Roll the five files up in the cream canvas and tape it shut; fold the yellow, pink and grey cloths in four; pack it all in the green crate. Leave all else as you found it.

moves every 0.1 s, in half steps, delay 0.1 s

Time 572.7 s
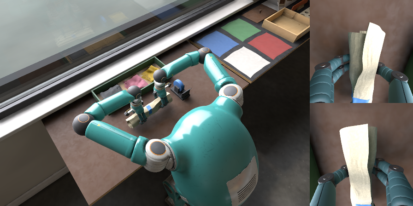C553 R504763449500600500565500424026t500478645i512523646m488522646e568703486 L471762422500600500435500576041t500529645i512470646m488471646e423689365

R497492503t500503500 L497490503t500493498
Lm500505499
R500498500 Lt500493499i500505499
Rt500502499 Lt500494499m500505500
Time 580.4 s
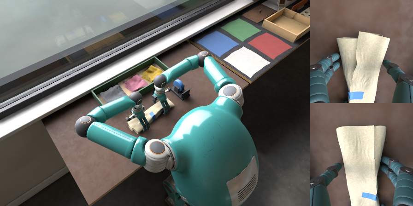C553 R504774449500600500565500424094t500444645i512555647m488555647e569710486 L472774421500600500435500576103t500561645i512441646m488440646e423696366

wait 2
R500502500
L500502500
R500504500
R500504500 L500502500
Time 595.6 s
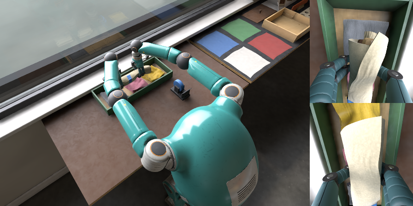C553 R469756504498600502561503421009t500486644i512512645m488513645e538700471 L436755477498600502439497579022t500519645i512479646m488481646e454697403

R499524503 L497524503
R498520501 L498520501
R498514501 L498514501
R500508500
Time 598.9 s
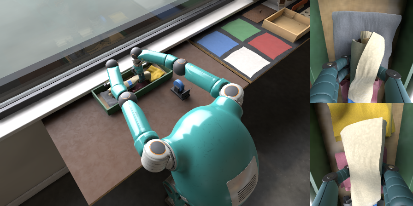C553 R469770505499600501561502421009t500486644i512512645m488513645e534707467 L436769478499600502439498580015t500516645i512483646m488483647e464706408

R500502500 Lt500491497i500507498m500508498e508500504
R499506498t500511496m500493498
Rt500508497i500496499m500495499 Lt500494498i500505499m500506498
Rt500499500i500502501m500502501 Lt500500499i500501500m500501499
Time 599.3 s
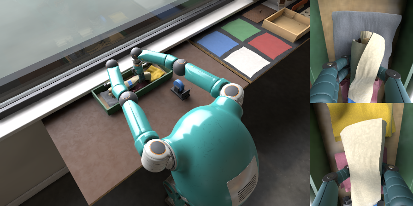C553 R469770505499600501561502421009t500486644i512512645m488512645e534707467 L436769478499600501439498580015t500516645i512483646m488484647e465706408

Rt500495501i500506502m500505501 L500500500t500504500i500498500m500497499
R500498500t500494501i500506501m500506501 Lt500505501i500497501m500497500
Rt500495501i500505501m500505501 Li500497500
Rt500495500i500506500m500504500 Lt500504500i500496500m500496500
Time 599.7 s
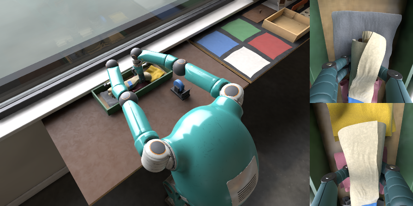C553 R469770505499600501561502421018t500481645i512517646m488517646e534707467 L436769478499600501439498580021t500520645i512481647m488481646e465706408

Rt500496500i500505500m500503500 Lt500504500i500498500m500498500
Rm500502500
Ri500501500
Rt500498500m500503500 Lt500502499i500498500m500498500
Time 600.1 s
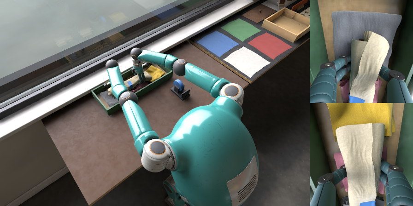C553 R469770505499600501561502421029t500476646i512523647m488521647e534707467 L436769478499600501439498580029t500525646i512479647m488478647e465706408

hold
Rt500496500i500502500m500504500 Lt500503499i500496500m500496500
Rt500497499m500502500
Rt500497499i500504500m500503500 Lt500504500i500496500m500496500
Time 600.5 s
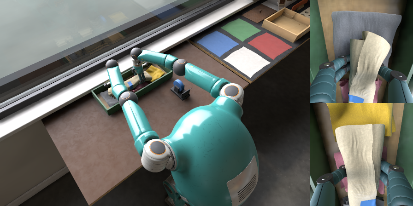C553 R469770505499600501561502421034t500473646i512524647m488524647e534707467 L436769478499600501439498580034t500527645i512476647m488476647e465706408

R500498500t500499500
Rt500498500i500504500m500504500 Lt500504500i500496500m500496500
hold
Rt500496500i500504500m500504500 Lt500504500i500496500m500496500
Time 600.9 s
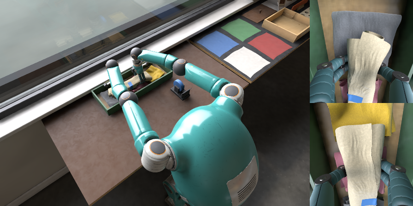C553 R469770505499600501561502421040t500470645i512528647m488528647e534707467 L436769478499600501439498580043t500532645i512472647m488472647e465706408

Rt500497500
Lt500501501
Lt500499501
Rt500497500i500503500m500503500 Lt500499500i500498500m500498500
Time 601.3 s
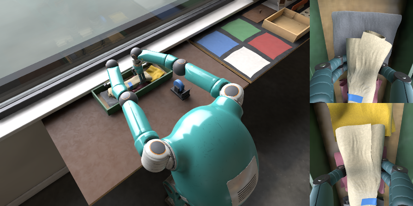C553 R469770505499600501561502421047t500467645i512532647m488532647e534707467 L436769478499600501439498580051t500536645i512468647m488468647e465706408

R500498500 Lt500500499
Rt500498500
hold
Rt500498501i500502500m500502500 Lt500502501i500497500m500497500
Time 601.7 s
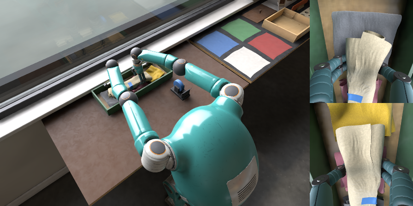C553 R469770505499600501561502421052t500465645i512534647m488534647e534707467 L436769478499600501439498580052t500535645i512466647m488466647e465706408

Ri500502500m500502500
Rt500498500
Lt500501500
Rt500497500i500503500m500503500 Lt500503500i500497500m500497500
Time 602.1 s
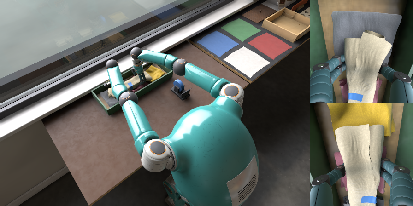C553 R469770505499600501561502421056t500463646i512536647m488536647e534707467 L436769478499600501439498580056t500537646i512464647m488464647e465706408

hold
Rt500498500 Le491500497
R500498500
Rt500498500i500503500m500503500 Lt500502500i500498500m500497500
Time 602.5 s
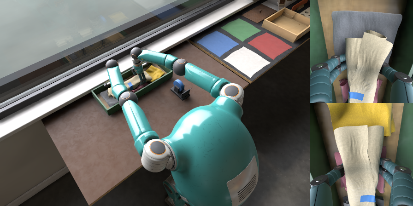C553 R469770505499600501561502421061t500460646i512538647m488538647e534707467 L436769478499600502439498580061t500540646i512461647m488462647e464706408

Rt500498500
hold
hold
Rt500497500i500503500m500502500 Lt500503500i500497500m500498500
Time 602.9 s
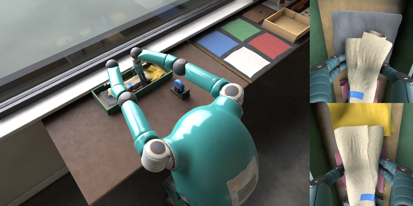C553 R469770505499600501561502421065t500459646i512541647m488541647e534707467 L436769478499600502439498580065t500541646i512459647m488459647e464706408

Lm500498500
R500498500
hold
Rt500497500i500502500m500503500 Lt500503500i500498500m500497500
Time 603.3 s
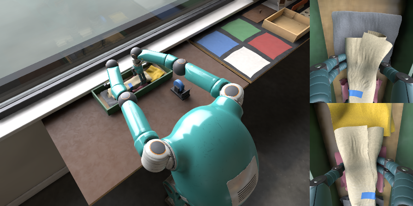C553 R469769505499600501561502421069t500456646i512543647m488543647e534707467 L436769478499600502439498580070t500544646i512457647m488458647e464706408

Ri500502500
L500498500
hold
Rt500498500i500503500m500503500 Lt500502500i500497500m500497500
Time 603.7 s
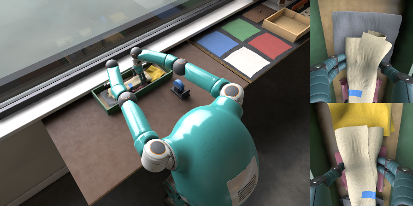C553 R469769505499600501561502421074t500454646i512545647m488545647e534707467 L436769478499600502439498580074t500547646i512455647m488455647e464706408

R500498500
Rt500496500i500505500m500504500 Lt500504500i500496500m500496500
R500498500
R500498500
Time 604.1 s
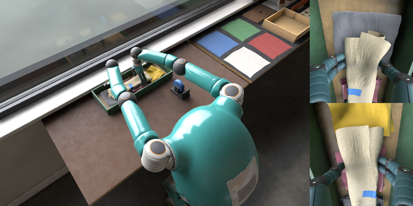C553 R469769505499600501561502421079t500451646i512548647m488548647e534706467 L436768478499600502439498580079t500549646i512452647m488452647e463706407

L500498500
Rt500497500i500502500m500503500 Lt500503500i500497500m500497500
Ri500502500
R500498500 Lt500502499
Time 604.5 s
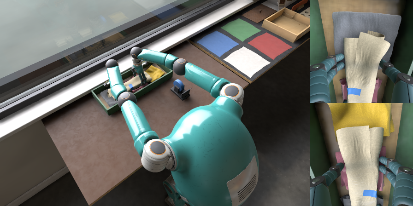C553 R469769505499600501561502421084t500449646i512550647m488550647e534706467 L436768478499600502439498580084t500551646i512450647m488450647e463706407

Li500499499
Rt500497500i500503500m500503500 Lt500502500i500497500m500497500
Li500497500e511500507
R500498500t500497500i500504500m500504500 L500498500t500503500i500496500m500496500
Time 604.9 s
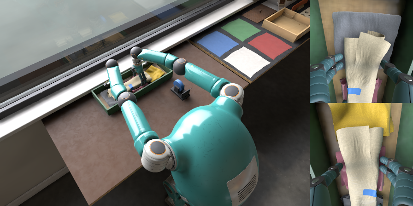C553 R469768505499600501561502421089t500446646i512552647m488552647e534706467 L436768478499600502439498580089t500554645i512448647m488448647e463706407

Rt500497500i500503500 Lt500503500i500497500m500497500
R500498500t500497500i500504500m500504500 Lt500504500i500496500m500496500
R500498500t500496500i500504500 L500498500t500504500i500496500m500496500e508498504
Rm500503499 Le513498506
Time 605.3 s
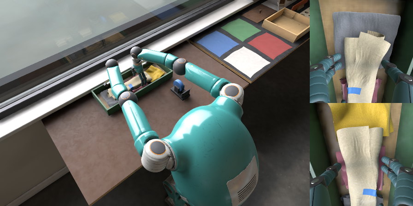C553 R469768505499600501561502421096t500443646i512556647m488556647e534706467 L436768478499600502439498580097t500558646i512444647m488444647e464706408

hold
hold
hold
hold
hold
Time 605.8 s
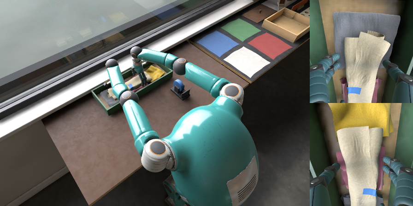C553 R469768505499600501561502421102t500440646i512559647m488559646e534706467 L436768478499600501439498580102t500560646i512441647m488441647e466705409

hold
L500498500
hold
L500498500
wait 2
R500494500 L500494500e492498496
R500486500 L500488500e488496495
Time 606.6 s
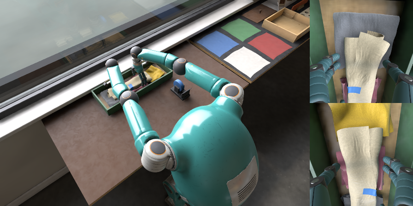C553 R469768505499600501561502421102t500440646i512559647m488559646e534706467 L436767478499600501439498580102t500560646i512441647m488441647e466705409

R500478500 L500480500e486492494
R500474500t500499499i500501499m500501500 L500476500t500501500i500499500e488490495
R500468500 L500468500e492486501
R501466497t500498500i500502500m500502501 L502464499t500502500i500498500m500498500e489484499
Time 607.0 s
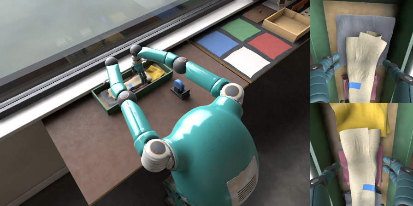C553 R469764505499600501561502421102t500440646i512559647m488559646e534704467 L436763478499600502439498580102t500560646i512441647m488441647e463703407

R503460497i500502500m500502500 L503460495498498501500e475484489
R506458494t500498500i500503500m500502500 L503458491t500503500i500497500m500497500
R513456488497498499500 L508458485497498499500t500502500
R520458485t500497500i500503500m500502500 L514458477t500502500i500497500m500497500
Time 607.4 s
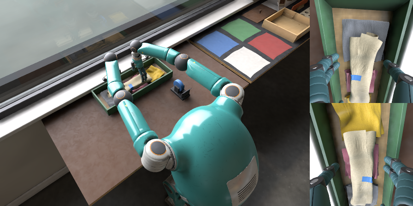C553 R469755504499600502561502421107t500437646i512561647m488561647e537699470 L436755477499600501439499579106t500563646i512439647m488439647e458700405

R524468482t500498500i500502500m500502500 L516470470m500498499
R528478476t500497500i500502500m500503500 L516480465499500498500t500502500i500498499m500497499
R535484470 L522484457
R543486465t500498500i500502500m500503500 L525484448t500502500i500498500m500497500
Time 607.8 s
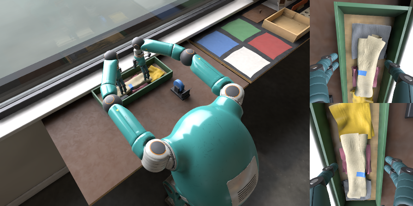C553 R474748500499600501561501421112t500435645i512564647m488564647e545696476 L439748471499600500438499579112t500565646i512436647m488436647e446699397

R552488458 L531488440t500502500i500498500
R559488454t500498500i500502500m500502500 L535490432497500499500t500502500i500497500m500498500
R560492451497498499500 L534494430
R558494452i500502500m500501500 L533496433t500501500m500499500
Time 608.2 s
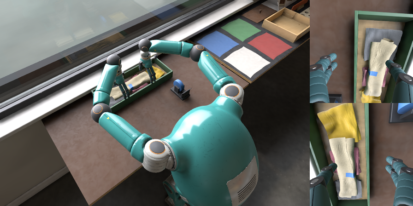C553 R485745491499600501561501421117t500432645i512566646m488567646e560695483 L445745458499600500438499578117t500568645i512434647m488433647e434701385

R550498459497500499500i500501500 L530498442e471498457
R538500469 L523498455
R520500485 L512498477
L504500494
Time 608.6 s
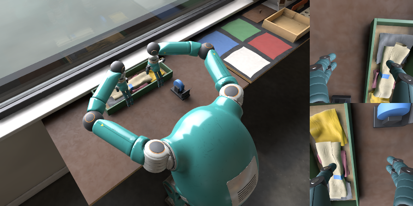C553 R496744482500600501562501421120t500431645i512568646m488568646e570696487 L451744446499600500438499578120t500569645i512432647m488432646e428701375

L500502500
hold
R499500498
hold
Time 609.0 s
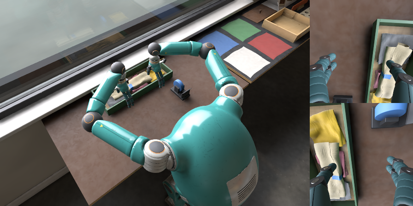C553 R497744482500600500562500421120t500431645i512568646m488568646e571696487 L451744445499600500438500578120t500569645i512432647m488432646e427701375

hold
L500502500
hold
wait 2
R508496493t500499500 L505496488t500501500i500499500m500499500
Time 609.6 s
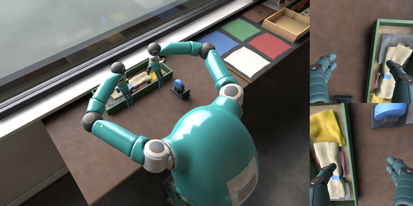C553 R497744481500600500562500421120t500431645i512568646m488568646e571696487 L451744445499600500438500578120t500569645i512432647m488432646e427701375

R520492485t500498500i500501500m500501500 L508492472t500502500i500498500e489488478
R532488475 L509488457m500499500e483486466
R540486468t500498500i500502500m500502500 L513484448t500502500i500498500m500498500e481490462
R545484465t500499500 L514484439t500501500i500499500e482492457
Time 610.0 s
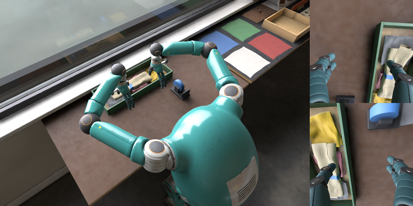C553 R501743478500600500562500421122t500429645i512569646m488569646e574695487 L452743439499600500438500578123t500571645i512430646m488431646e425699371

R549482461t500498500i500502500m500502500 L517482434t500501500i500499500m500498500e482480451
R548482459t500499500 L517482434t500501500e484476450
R548484459t500498500i500502500m500502500 L517482434497500499500t500502500i500498500m500498500
R549482461 L517482434
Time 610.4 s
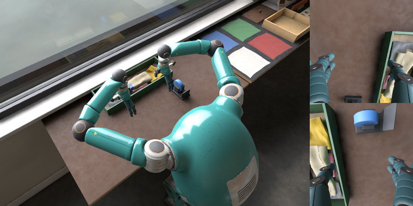C553 R511739470499600500562501421126t500427645i512571646m488571646e583692488 L456739425499600500438499578126t500572645i512429646m488428646e421696360

R549482461i500502500m500501500 L515482434t500502500i500498500
R545482463 L514482439
R542484466t500499500m500501500 L514484445m500499500
R534488474 L511488456
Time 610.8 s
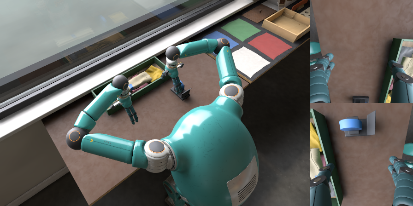C553 R521735461499600500562501421126t500426645i512574646m488573646e590689488 L459735411499600500438500578126t500575645i512426646m488427646e419693349

R524492482 L509492468
R512496490 L503496484
L501500496
hold
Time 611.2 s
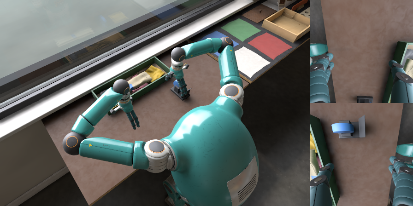C553 R527733456499600500562501421126t500425645i512574646m488574646e594688488 L461733404500600500438500578126t500575645i512426646m488426646e418691344

L500500500
hold
hold
hold
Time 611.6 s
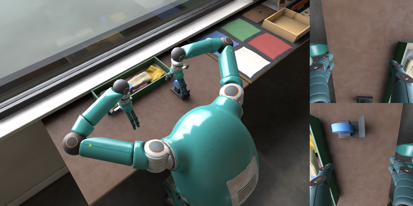C553 R527733456500600500562500421126t500425645i512574646m488574646e593688488 L461733404500600500438500578126t500575645i512426646m488426646e418691344

hold
hold
hold
hold
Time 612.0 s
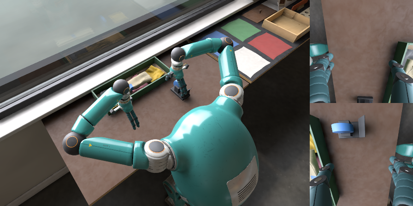C553 R527733456500600500562500421126t500425645i512574646m488574646e593688488 L461733404500600500438500578126t500575645i512426646m488426646e418691344

hold
hold
hold
hold
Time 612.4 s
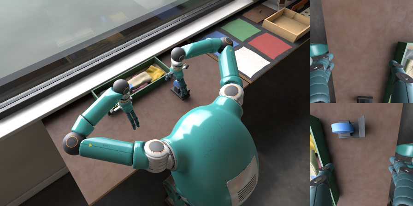C553 R527733456500600500562500421126t500425645i512574646m488574646e593688488 L461733404500600500438500578126t500575645i512426646m488426646e418691344

done
